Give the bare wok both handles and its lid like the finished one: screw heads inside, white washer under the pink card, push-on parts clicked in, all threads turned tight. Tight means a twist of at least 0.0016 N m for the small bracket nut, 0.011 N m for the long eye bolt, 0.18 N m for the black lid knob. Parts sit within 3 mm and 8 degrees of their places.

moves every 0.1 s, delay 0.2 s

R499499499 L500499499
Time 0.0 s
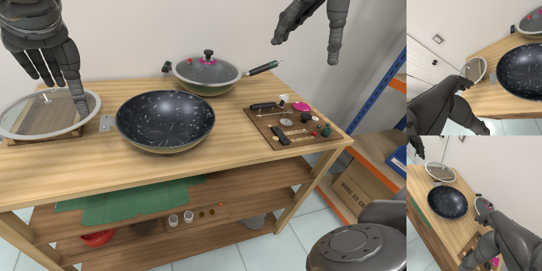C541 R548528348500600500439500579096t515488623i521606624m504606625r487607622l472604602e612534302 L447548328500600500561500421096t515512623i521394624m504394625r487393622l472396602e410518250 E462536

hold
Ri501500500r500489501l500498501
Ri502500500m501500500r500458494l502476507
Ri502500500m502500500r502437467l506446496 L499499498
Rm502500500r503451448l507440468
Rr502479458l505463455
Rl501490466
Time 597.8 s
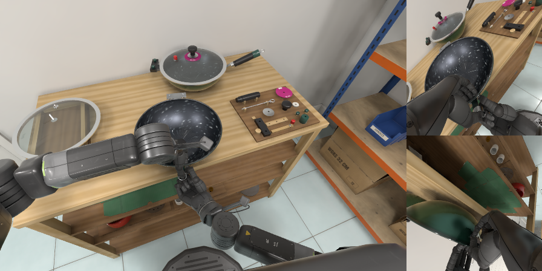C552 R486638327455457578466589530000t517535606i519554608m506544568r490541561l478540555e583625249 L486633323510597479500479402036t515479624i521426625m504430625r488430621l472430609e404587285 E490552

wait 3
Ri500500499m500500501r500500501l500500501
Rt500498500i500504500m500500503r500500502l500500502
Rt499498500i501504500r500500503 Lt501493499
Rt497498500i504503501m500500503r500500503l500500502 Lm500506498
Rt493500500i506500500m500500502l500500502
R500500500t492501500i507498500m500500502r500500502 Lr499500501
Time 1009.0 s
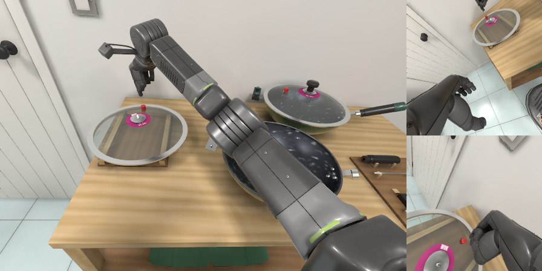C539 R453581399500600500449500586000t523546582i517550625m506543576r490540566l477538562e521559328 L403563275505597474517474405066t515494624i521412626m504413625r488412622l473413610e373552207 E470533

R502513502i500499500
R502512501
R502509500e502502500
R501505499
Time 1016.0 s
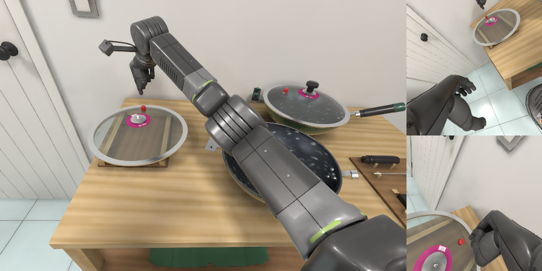C539 R454580400500600500450500586000t521544580i517548625m507543575r490540566l478539559e520557328 L403564275505597474517474405066t515494624i521412626m504413625r488412622l473413610e373553207 E470533

R502514499
R502511499
R502508499
R501505499
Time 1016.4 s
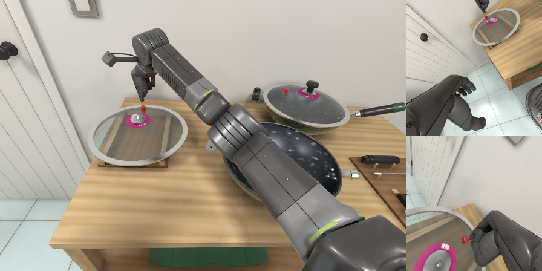C539 R454587399500600500450500586000t521544580i517548625m507543575r490540566l478539559e522562329 L403564275505597474517474405066t515494624i521412626m504413625r488412622l473413610e372553207 E470533

R501503499
R501502499
hold
hold
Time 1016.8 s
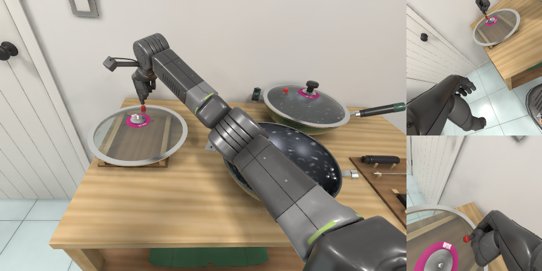C539 R454589399500600500450500586000t521544580i517548625m507543575r490540566l478539559e522564329 L403564275505597474517474405066t515494624i521412626m504413625r488412622l473413610e372553207 E470533

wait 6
R501498499
hold
R501498499
hold
hold
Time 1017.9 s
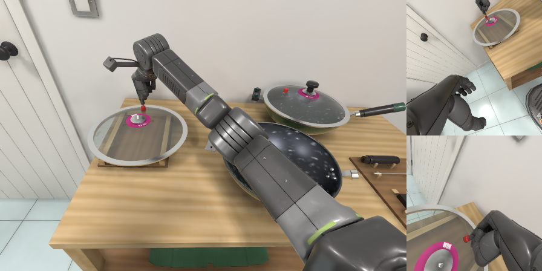C539 R454589399500600500450500586000t521544580i517548625m507543575r490540566l478539559e522564329 L403564275505597474517474405066t515494624i521412626m504413625r488412622l473413610e372553207 E470533

R501501499
R501502499
hold
R502500500
hold
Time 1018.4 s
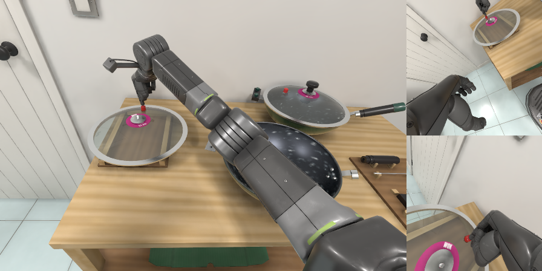C539 R453590399500600500450500586000t521544580i517548625m507543575r490540566l478539559e522564328 L403564275505597474517474405066t515494624i521412626m504413625r488412622l473413610e372553207 E470533

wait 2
R501501499
R501504499
R501507499i500499500
R502509499
R502512499
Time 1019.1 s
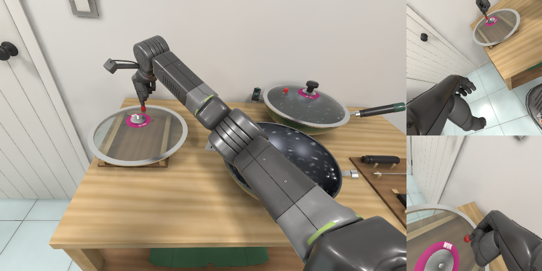C539 R454590399500600500450500586000t521544580i517548624m507543575r490540566l478539559e523565329 L403564275505597474517474405066t515494624i521412626m504413625r488412622l473413610e372553207 E470533

R502515499i500501500
R502517499
R503519499
R503521499i499504502
